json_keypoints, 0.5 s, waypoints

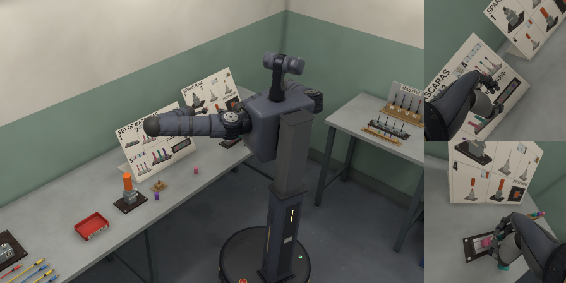R 485 -17 96, 0 10 -100, 92 -38 -3, 1, tips 18 34 106, 19 56 108, 6 45 67, -10 42 59, -22 40 53. L 468 281 169, 0 -1 -100, -100 0 0, 31, tips 15 -24 125, 24 -70 125, 7 -70 125, -10 -41 66, -22 -39 60. Base. Camera -1287 996 1494, 72 -36 -59, -45 -89 0
{"right": {"points": [484.6, -28.4, 215.1, 475.1, -12.9, 96.0, 494.9, -21.0, 95.3], "thumb": [17.6, 33.6, 105.9], "index": [19.2, 55.5, 108.5], "middle": [6.3, 44.6, 66.9], "ring": [-10.4, 41.7, 59.1], "little": [-21.7, 40.4, 53.4]}, "left": {"points": [468.2, 281.4, 289.4, 442.6, 280.5, 169.4, 493.4, 280.6, 169.3], "thumb": [15.2, -23.9, 124.7], "index": [23.9, -69.8, 125.5], "middle": [6.5, -69.6, 125.0], "ring": [-9.9, -40.6, 65.6], "little": [-21.5, -38.8, 59.8]}, "base": [0.0, 0.0, 0.000]}

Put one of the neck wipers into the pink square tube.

{"right": {"points": [490.8, -11.5, 217.6, 474.6, -14.3, 98.3, 493.4, -22.1, 97.7], "thumb": [17.4, 34.1, 105.3], "index": [18.9, 51.6, 105.9], "middle": [6.3, 44.6, 66.8], "ring": [-10.6, 42.0, 59.1], "little": [-21.3, 40.4, 53.3]}, "left": {"points": [468.3, 281.3, 289.5, 442.7, 280.4, 169.5, 493.5, 280.5, 169.4], "thumb": [14.5, -24.0, 124.7], "index": [23.9, -69.5, 125.5], "ring": [-9.9, -40.4, 65.0], "little": [-21.3, -38.7, 59.8]}, "base": [0.0, 0.0, 0.001]}
